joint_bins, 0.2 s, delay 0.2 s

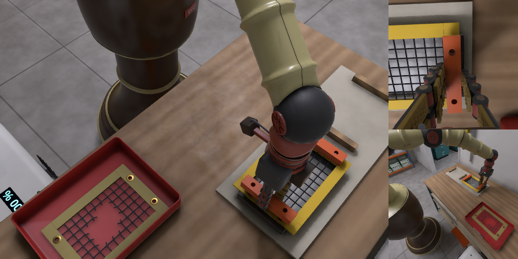R joints 35 54 24 41 0 60 -24, 681 -457 876, 0 0 -100, -19 -98 0, 23. Torso joints 262. Base. Camera 720 -803 1580, -29 47 -83, 85 53 0

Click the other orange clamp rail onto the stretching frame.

128 129 128 128 128 127 128 0 128 128 128 128
